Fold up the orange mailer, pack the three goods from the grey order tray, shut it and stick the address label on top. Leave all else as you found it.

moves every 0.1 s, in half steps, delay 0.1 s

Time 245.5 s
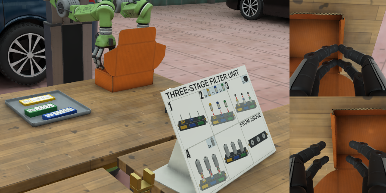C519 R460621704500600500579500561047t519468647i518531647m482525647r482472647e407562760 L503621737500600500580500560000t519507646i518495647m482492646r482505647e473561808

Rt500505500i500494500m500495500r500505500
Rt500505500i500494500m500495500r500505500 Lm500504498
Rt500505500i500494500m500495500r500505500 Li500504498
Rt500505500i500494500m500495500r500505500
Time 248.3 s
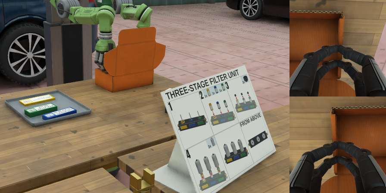C519 R459627703500600499579501561000t519496644i518505646m482505646r482496645e407563760 L503626737501600500580499560000t519505643i518496645m482495644r482503644e474563808

Rt500530479 L496514501t499503503
Lm500503500r500500501
Lt500499501
Li500502499m500504499
R499516504 Lt500498501i500503499m500505499r500499500
R498518501 L499520504
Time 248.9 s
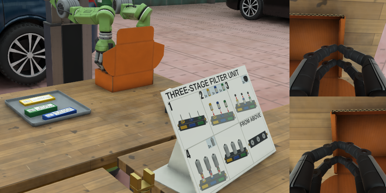C519 R459626703500600499579501561000t519496644i518505646m482505646r482496645e407563760 L503626736501600500580499560000t519506645i518493647m482491647r482505646e473563807

R498520501
R498520501r500544463 L498522501t499491495i500521489m500521489r500483491
R498522501t499530480 L498524501t499479487i500537474m500538474r500467477
Lt499470479i500547459m500548459r500457462
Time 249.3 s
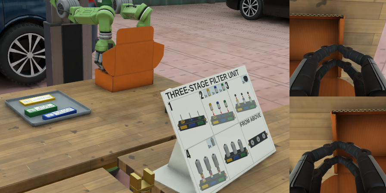C519 R459627703500600499579500561000t519496643i518505646m482505646r482496645e407563760 L503626737501600500580500560000t519505645i518494647m482492648r482504646e474563807

R498518501 L496518501
R498510501 L496510499r500458464
R498500501 L496500499
R498492501 L496492499r500459465
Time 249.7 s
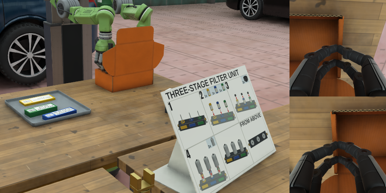C519 R459627703500600499579500561000t519496644i518505646m482505646r482496645e407563760 L504627737500600500580499560000t518504643i518495646m482493647r482502644e474563808

R498484501t500530479r500544462 L496482501
R497476505 L495476503t500472481
R497478505 L497478505
R499488504
